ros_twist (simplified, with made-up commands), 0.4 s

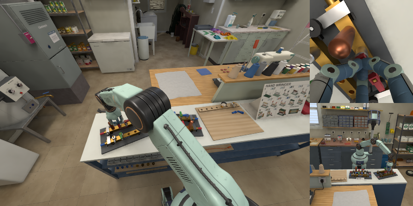R 468 416 95, 1 1 -100, 73 -68 0, 0, tips 0 -4 146, 6 4 146, -4 4 146. Base. Head -6 47. Camera 48 199 716, 68 -7 -73, -11 -99 0

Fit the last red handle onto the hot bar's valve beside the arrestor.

twist: {linear: {x: 0.001, y: 0.000, z: 0.040}, angular: {x: 0.00, y: 0.00, z: 0.00}}
gripper: {position: 0.009}
thumb: {thumb_x: 0.000, thumb_y: -0.051, thumb_z: 0.049}
index: {index_x: 0.054, index_y: 0.033, index_z: 0.076}
middle: {middle_x: -0.057, middle_y: 0.032, middle_z: 0.078}
cmd_vel: {linear: {x: 0.000, y: 0.000}, angular: {z: 0.000}}
head: {pan: 0.00, tilt: 0.00}
